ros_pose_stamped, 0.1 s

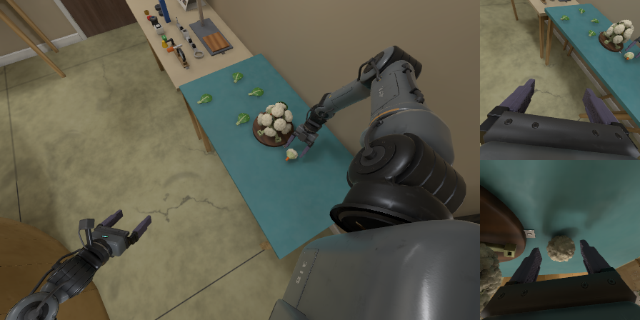R 181 -579 51, 11 49 -86, -97 22 0, 75. L 538 41 257, 20 -72 -66, -94 -33 7, 94. Base. Camera 190 -52 919, 21 -36 -91, -87 -50 0
right_pose: {position: {x: 0.1808, y: -0.5791, z: 0.0514}, orientation: {x: -0.601, y: 0.756, z: 0.162, w: 0.203}}
right_gripper: {position: 0.0754}
left_pose: {position: {x: 0.5381, y: 0.0409, z: 0.2565}, orientation: {x: 0.752, y: -0.516, z: 0.316, w: 0.263}}
left_gripper: {position: 0.0940}
base: {forward: 0.0000, left: 0.0000, turn_left: 0.000}

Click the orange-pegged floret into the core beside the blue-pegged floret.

right_pose: {position: {x: 0.1817, y: -0.5727, z: 0.0314}, orientation: {x: -0.601, y: 0.757, z: 0.160, w: 0.202}}
left_pose: {position: {x: 0.5380, y: 0.0408, z: 0.2565}, orientation: {x: 0.751, y: -0.516, z: 0.316, w: 0.264}}
base: {forward: -0.0001, left: -0.0001, turn_left: -0.001}
